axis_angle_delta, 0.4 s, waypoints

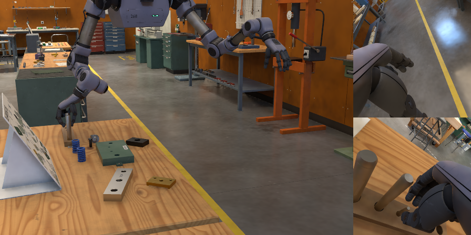R 258 -492 72, 0 0 -100, -38 -92 0, 18, tips 15 31 124, 22 65 125, 5 64 125, -11 40 66, -27 38 59. L 593 425 293, 0 0 -100, -100 0 0, 96, tips 15 12 123, 26 -105 124, 5 -106 125, -16 -106 122, -40 -102 103. Base. Camera 2135 -991 571, -84 48 -25, 50 87 -1

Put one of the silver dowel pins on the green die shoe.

right position: 0.1 0.0 -1.3; rotation: -0.75 -0.64 0.16 0.2; gripper: 1.5; thumb: 0.0 0.4 -0.1; index: 0.0 -0.1 0.0; middle: 0.0 -0.1 0.0; ring: 0.0 -0.1 0.0; little: 0.0 -0.1 0.0
left position: 0.0 0.0 0.0
base: 0.0 0.0 0.0
